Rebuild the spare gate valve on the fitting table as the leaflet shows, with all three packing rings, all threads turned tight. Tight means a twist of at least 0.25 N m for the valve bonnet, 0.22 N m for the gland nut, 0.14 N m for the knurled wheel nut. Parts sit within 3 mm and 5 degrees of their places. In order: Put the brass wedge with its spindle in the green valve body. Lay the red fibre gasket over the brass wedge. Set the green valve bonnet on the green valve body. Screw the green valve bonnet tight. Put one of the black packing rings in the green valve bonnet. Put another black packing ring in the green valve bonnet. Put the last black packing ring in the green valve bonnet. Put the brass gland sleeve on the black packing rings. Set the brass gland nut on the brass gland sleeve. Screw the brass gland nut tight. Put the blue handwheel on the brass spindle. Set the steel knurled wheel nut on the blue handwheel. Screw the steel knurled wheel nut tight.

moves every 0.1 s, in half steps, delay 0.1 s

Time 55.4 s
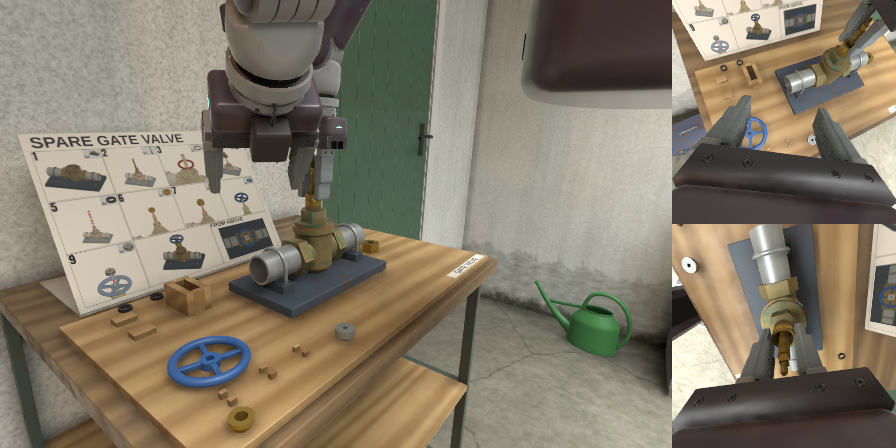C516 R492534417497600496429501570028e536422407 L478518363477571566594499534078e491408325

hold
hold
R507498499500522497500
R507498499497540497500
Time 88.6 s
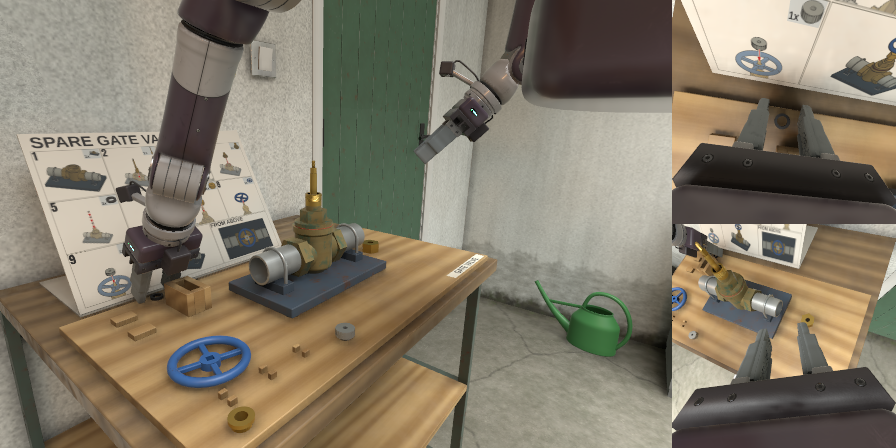C516 R541519441430571509512500599035e589410421 L428570397462587531562500578038e482462357

L502498499500500500477
hold
hold
hold
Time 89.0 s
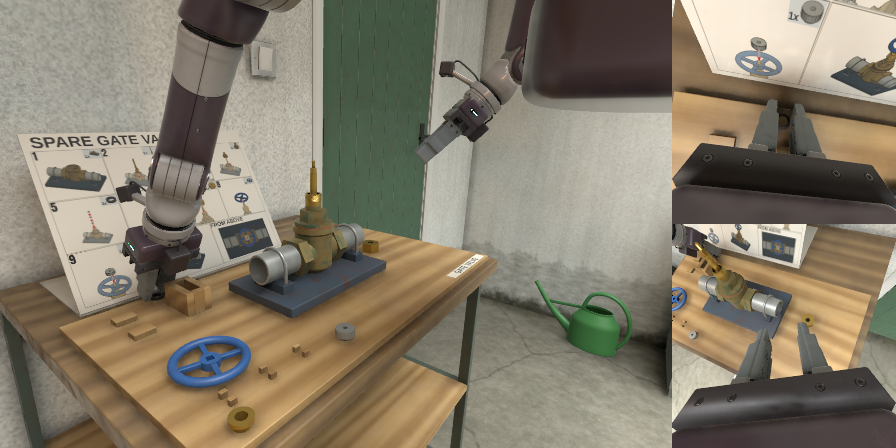C516 R541519441430571509512500599035e589410421 L427570397462587531562500578019e482462357

L502496499
L504480499498504501494
L508462501497510500500
L520440504499518498500
L536430508497522497500
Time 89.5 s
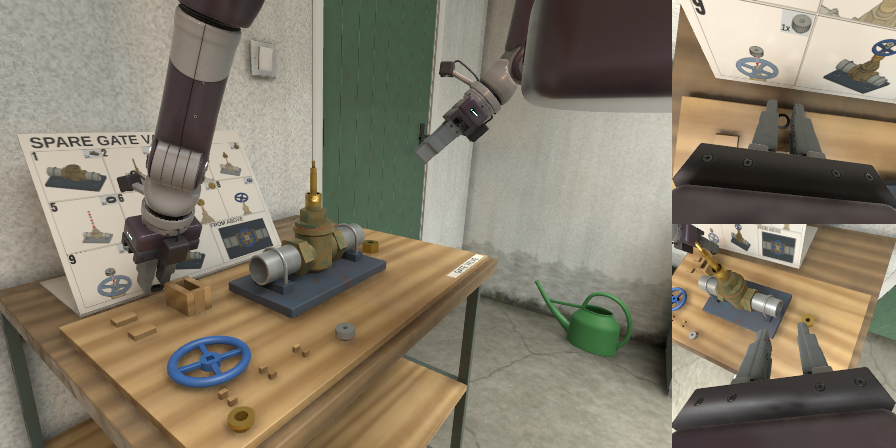C516 R541519441430571509512500599035e589410421 L428565398463587532566501575019e481458358

L553422512497526497500
L567422519497530497500
L576424521497532497500
L579426522497532497500
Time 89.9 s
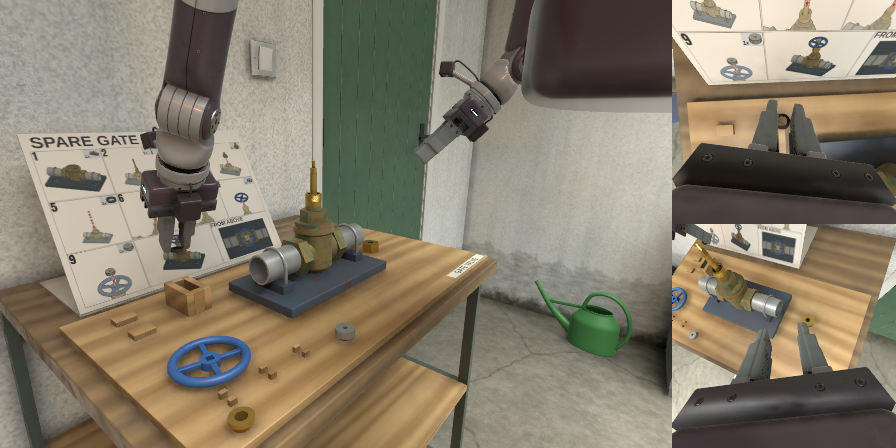C516 R541519441430571509512500599035e589410421 L438549402471588537579501561019e482440359

L581426520497532497500
L581428520499532496500
L581428523500532497500
L582430522500532497500
